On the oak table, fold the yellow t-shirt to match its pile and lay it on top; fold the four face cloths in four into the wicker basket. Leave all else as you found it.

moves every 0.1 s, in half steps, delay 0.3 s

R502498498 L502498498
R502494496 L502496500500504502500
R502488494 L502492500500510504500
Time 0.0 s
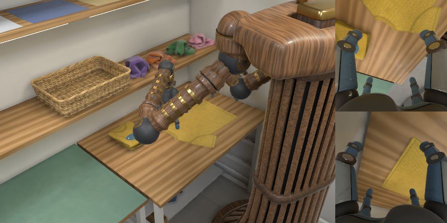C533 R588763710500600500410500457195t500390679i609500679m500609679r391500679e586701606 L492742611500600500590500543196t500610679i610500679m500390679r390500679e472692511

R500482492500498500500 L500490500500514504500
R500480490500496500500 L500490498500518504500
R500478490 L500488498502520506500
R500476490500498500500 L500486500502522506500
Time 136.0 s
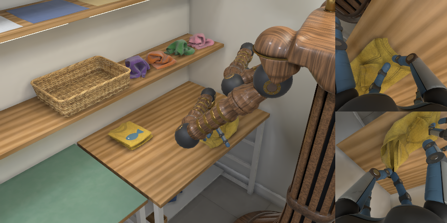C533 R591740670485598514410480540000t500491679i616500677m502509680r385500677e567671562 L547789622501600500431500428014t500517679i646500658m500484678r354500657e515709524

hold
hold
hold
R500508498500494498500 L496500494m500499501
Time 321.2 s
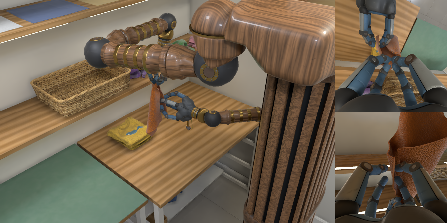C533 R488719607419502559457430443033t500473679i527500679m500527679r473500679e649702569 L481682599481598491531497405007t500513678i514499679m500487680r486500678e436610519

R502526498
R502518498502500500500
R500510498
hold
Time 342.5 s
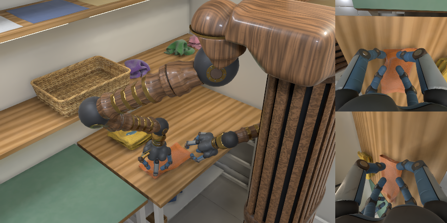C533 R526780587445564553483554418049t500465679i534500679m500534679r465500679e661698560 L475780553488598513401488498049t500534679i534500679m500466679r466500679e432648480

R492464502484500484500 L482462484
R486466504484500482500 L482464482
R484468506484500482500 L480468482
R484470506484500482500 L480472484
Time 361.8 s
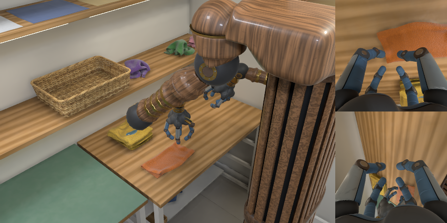C533 R556739645459582540493541409049t500465679i534500679m500534679r465500679e678686570 L506773604500600500487501401054t500537679i537500679m500464679r463500679e466674511

L498500494500506504500t500502500i502500500m500497500r498500500
L494500490500514506500t500508500i508500500m500492500r492500500
L494500488500518506500t500513500i512500500m500487500r487500500
L492500488502520508500t500510500
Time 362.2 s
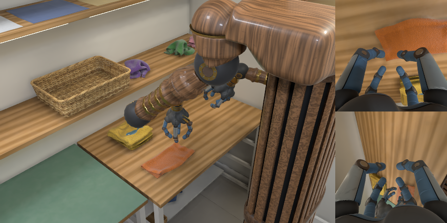C533 R556739645459582540493541409049t500465679i534500679m500534679r465500679e678686570 L504772605500600500484500401054t500537679i537500679m500463679r463500679e465672512

L490502486502524510500
L490502486500526510500
L490502484500526510500
L490502484500528512500
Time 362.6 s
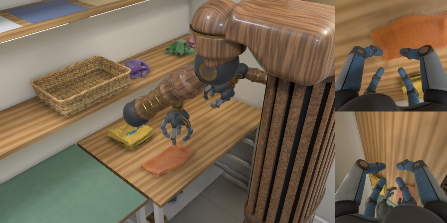C533 R556739645459582540493541409049t500465679i534500679m500534679r465500679e678686570 L503772603495600501472500404076t500548679i547500679m500453679r453500679e464671512

L490502482500530512500e484482504
L488502482502532512500e482480504
L486502482502534512500
L486504480500534514500
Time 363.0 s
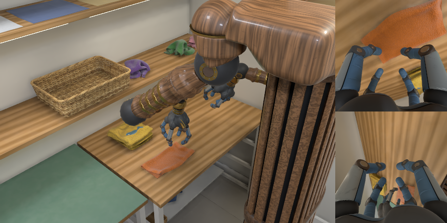C533 R556739645459582540493541409049t500465679i534500679m500534679r465500679e678686570 L500773600487599503452497412080t500549679i549500679m500450679r450500679e461669512

L486504480500534514500
L488504480500534514500
L486502480502534514500
L486502480502534512500
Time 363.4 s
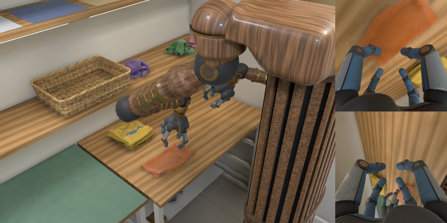C533 R556739645459582540493541409049t500465679i534500679m500534679r465500679e678686570 L497774597479597509432492427080t500549679i549500679m500450679r450500679e457665512

L488502480500532512500e484476504
L488504480500532514500e486476508
L488504482502532512500e486480504
L488502482500528510500
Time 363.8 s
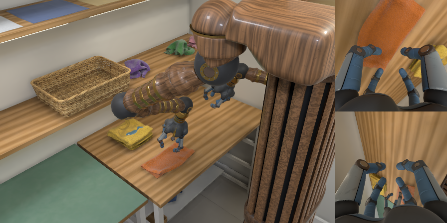C533 R556739645459582540493541409049t500465679i534500679m500534679r465500679e678686570 L494775593473595516416485447080t500549679i549500679m500450679r450500679e453661511

L490502484500526510500
L490504484500526510500
L490502486502524510500
L490500488502522508500
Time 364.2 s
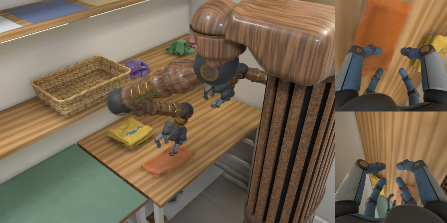C533 R556739645459582540493541409049t500465679i534500679m500534679r465500679e678686570 L491775590469592524408477468080t500549679i549500679m500450679r450500679e450656511

L492502488500518508500
L494502488500514506500
L498500492500508504500
hold
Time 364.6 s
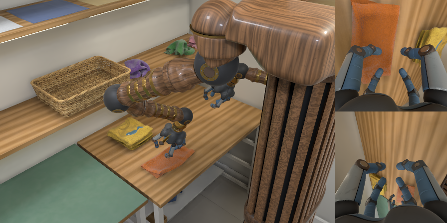C533 R556739645459582540493541409049t500465679i534500679m500534679r465500679e678686570 L489776588467589531406470486080t500549679i549500679m500450679r450500679e447653511

L500498498500500500500
hold
hold
L498504496
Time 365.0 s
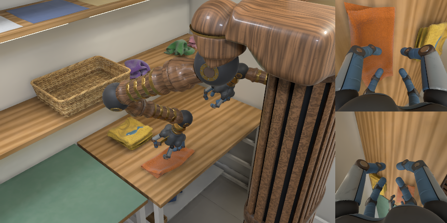C533 R556739645459582540493541409049t500465679i534500679m500534679r465500679e678686570 L488776587466588533406467493080t500549679i549500679m500450679r450500679e447652512

L498512496
L498516498
L500518498
L500520496
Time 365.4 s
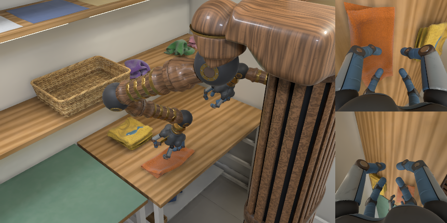C533 R556739645459582540493541409049t500465679i534500679m500534679r465500679e678686570 L488777587466588533406467492080t500549679i549500679m500450679r450500679e447652511

L498522496
L498522498e508508504
L498520498e508506506
L500516498
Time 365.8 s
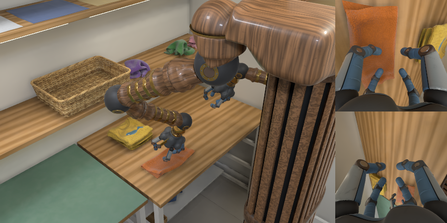C533 R556739645459582540493541409049t500465679i534500679m500534679r465500679e678686570 L487781586466588532406467492080t500549679i549500679m500450679r450500679e448655511

L500512498
L500506496
hold
Li501499500
